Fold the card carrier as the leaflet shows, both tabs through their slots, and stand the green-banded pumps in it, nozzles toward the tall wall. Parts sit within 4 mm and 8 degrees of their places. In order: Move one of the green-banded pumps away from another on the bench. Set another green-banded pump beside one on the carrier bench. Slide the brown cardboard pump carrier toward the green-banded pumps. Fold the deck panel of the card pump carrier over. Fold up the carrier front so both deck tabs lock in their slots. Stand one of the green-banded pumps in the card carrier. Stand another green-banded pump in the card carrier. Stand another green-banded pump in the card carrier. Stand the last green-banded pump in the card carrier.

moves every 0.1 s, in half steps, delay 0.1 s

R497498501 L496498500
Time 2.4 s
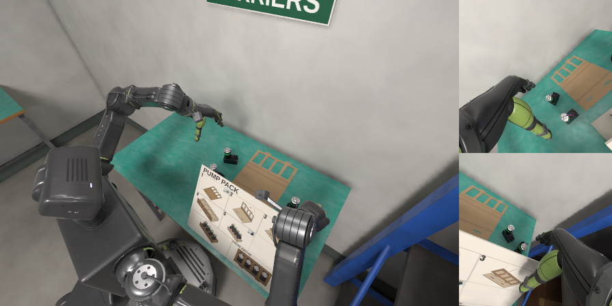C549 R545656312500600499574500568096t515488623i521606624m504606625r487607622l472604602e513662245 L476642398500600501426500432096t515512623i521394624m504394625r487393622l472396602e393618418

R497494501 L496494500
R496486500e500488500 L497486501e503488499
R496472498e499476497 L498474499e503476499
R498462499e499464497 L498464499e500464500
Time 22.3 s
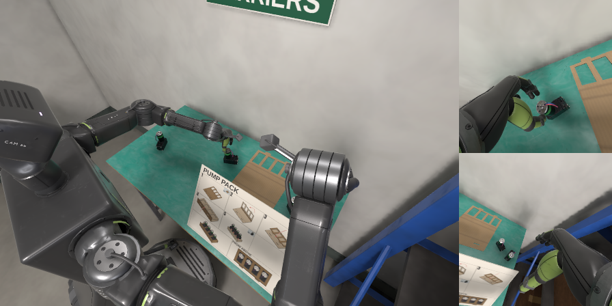C549 R545611312500600499574501568096t515488623i521606624m504606625r487607622l472604602e513616244 L490694423500600500470500405044t515483624i524424625m507423625r490460566l478461559e407634421

L496532499
L496520499
L497508500500500500500t500497500i500504500m500504500
Lt500497500i500504500m500504500
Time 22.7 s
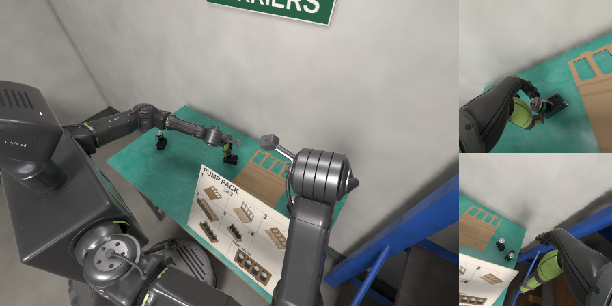C549 R545611312500600499574501568096t515488623i521606624m504606625r487607622l472604602e513616244 L490700422500600500470500405035t515479624i523429625m507428625r490460566l478461559e407638420

Li500504500m500504500
Lt500497500i500504500m500504500
Lt500502500i500499500m500504500
L497494500m500502500
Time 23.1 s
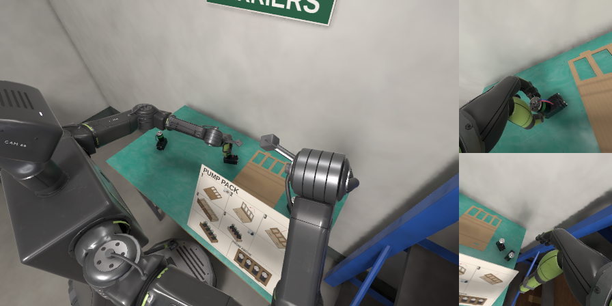C549 R545611312500600499574501568096t515488623i521606624m504606625r487607622l472604602e513616244 L490700422500600500470500405030t515477624i523432625m507432625r490460566l478461559e408638419

L493470502500506500500t500491499i500504499m500503499r500500499l501500499
L488444508500512500500t501481496i499509498m499507497r500500497l501499497
L467428527500522500500t501485497i499508499m499506498e452456540
L445424545500532500500t501487497i499508498r500500497e421450553
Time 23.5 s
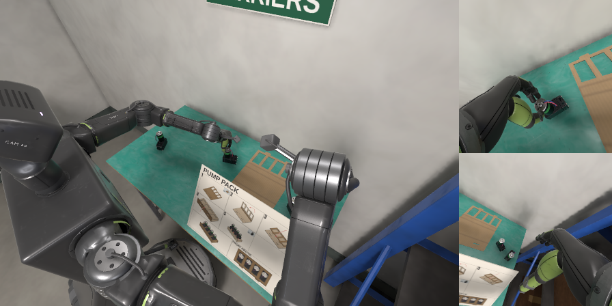C549 R545611312500600499574501568096t515488623i521606624m504606625r487607622l472604602e513616244 L488693424500600500464500407017t516469623i523436624m506437624r490460564l479461558e405635422

L429436557499542499500t500492498i500505499m500505499r500500497l501500498e393458554
L425452561499546499500t499506503i501500501m501501502r500500503l500501503e387470543
L451474542500530500500t499506503i501499502e427482523
L482492513t499505503i501499502m500501502
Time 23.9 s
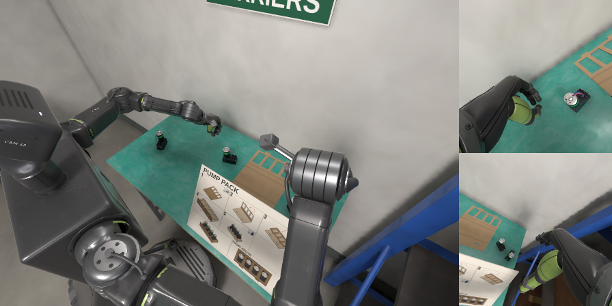C549 R544611312500600499574501568096t515488623i521606624m504606625r487607622l472604602e513616244 L474680436500600500438500421007t516463622i523441624m506441624r490460564l479461557e384626433

Lt500499502i500503501m500504501
Lt500496500i500505500m500505500
Lt500495500i500506500m500505500
Lt500494500i500506500m500505500
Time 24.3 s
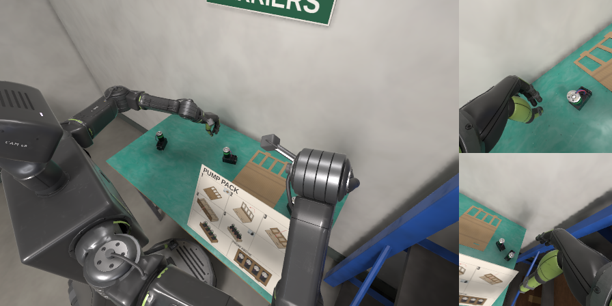C549 R545611312500600499574501568096t515488623i521606624m504606625r487607622l472604602e513617244 L474681436500600500437500423005t515464624i524443626m506445625r490460566l479461559e381625433

Lt500499500i500502500m500499500
L508498491500496500500t500515500i500482501m500482500
L527502476500490500500t500522500i500481501m500480500
L545514463500482500500i499485500m500481500
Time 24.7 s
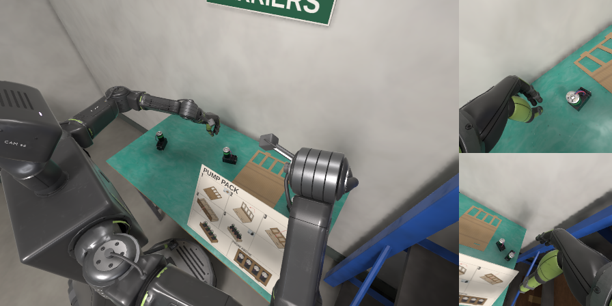C549 R545611312500600499574501568096t515488623i521606624m504606625r487607622l472604602e513617244 L474681436500600500438500422005t515464625i524444626m506443625r490460566l479461559e382626433

L556532454500476500500i500490499m500490500
L551538457500476500500
L535530467501484499500
L516518482501492499500
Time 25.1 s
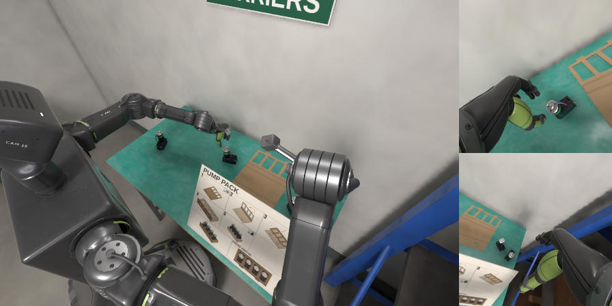C549 R545611312500600499574501568096t515488623i521606624m504606625r487607622l472604602e513617244 L487687426500600500452500412043t515483625i524424626m507424626r490460566l479461559e398630427

L503506494
hold
hold
L500516497e507502495
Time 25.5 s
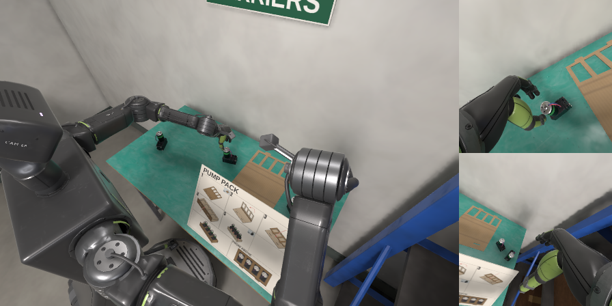C549 R545611312500600499574501568096t515488623i521606624m504606625r487607622l472604602e513616244 L488689425500600500454500411044t515483625i524424626m507424626r490460566l479461559e401632425

L501534493
L500542494
L497542497t500493500i500506500m500506500
L497532500
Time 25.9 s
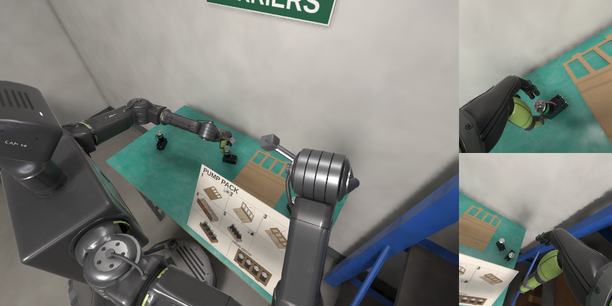C549 R545611312500600499574501568096t515488623i521606624m504606625r487607622l472604602e513616244 L489696424500600500454500411044t515483625i524424626m507424626r490460566l479461559e402634424

L496520499t500493500i500507500m500506500
L497508500t500495500i500507500m500506500
Lt500495500i500507500m500506500
Lt500501500i500507500m500506500
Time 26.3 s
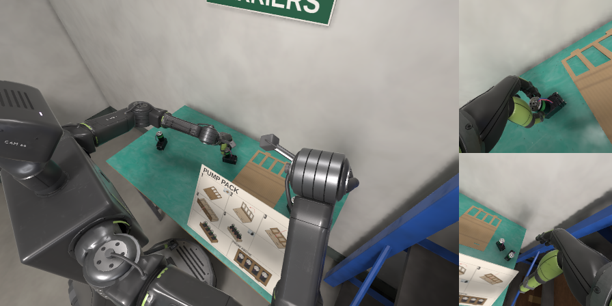C549 R545611312500600499574501568096t515488623i521606624m504606625r487607622l472604602e513616244 L489701424500600500454500411029t515476625i524432626m506432626r490460566l479461559e402637423

Lt500495499i499504499m500503499
Lt501484496i498508497m499506497r500500498l500499498
Lt502473492i498511496m499509496r500500497l501500497
Lt502472491i498513496m499511495
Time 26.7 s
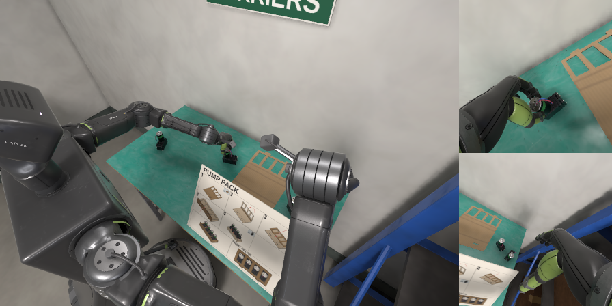C549 R545611312500600499574501568096t515488623i521606624m504606625r487607622l472604602e513616244 L489701424500600500454500411027t515476625i524434626m506434625r490460565l479461558e403637423

Lt502472491i498514496m500512495r500500497l501499497
Lr500500497l501499497
L497498500t503473491
L496484502500502500500r500500497l500500498
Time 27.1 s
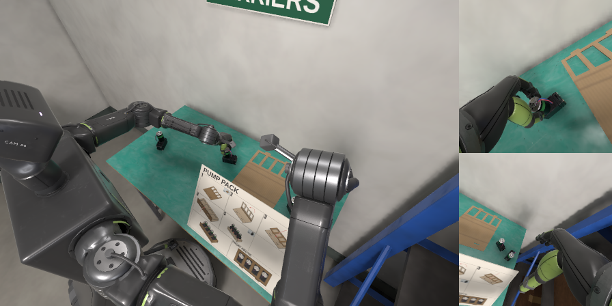C549 R545611312500600499574501568096t515488623i521606624m504606625r487607622l472604602e513616244 L489701424500600500454500411025t515475624i524434626m506434625r490460561l479460555e402637423

L493458505500506500500
L479432516499514499500r500499497l500500498e473460527
L457420531499524499500
L438426549500534500500
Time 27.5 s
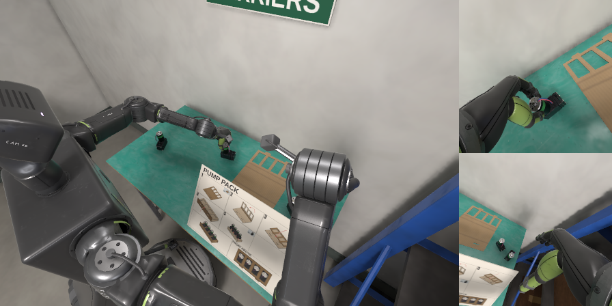C549 R545611312500600499574501568096t515488623i521606624m504606625r487607622l472604602e513616244 L486691426500600500447500415025t515474624i524434626m506434625r490460558l479460553e399633426

L426442560500540500500r500499498l500499499
L421456566499544499500
L419464567499546499500e389468520
L418472568500548500500r499499499l500499499
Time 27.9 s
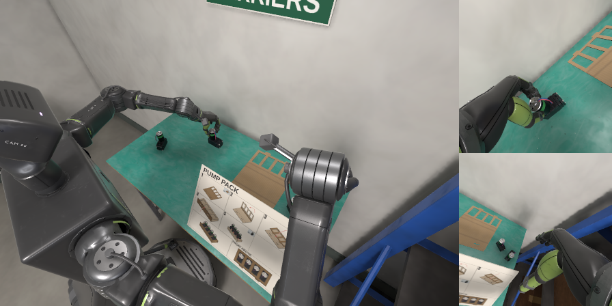C549 R545611312500600499574501568096t515488623i521606624m504606625r487607622l472604602e513616244 L472681437500600500427500432025t515474624i524434626m506434625r490459557l479459552e377625434

L418478568500550500500
L417482570500552500500
L417486570500552500500
L417490570500550500500
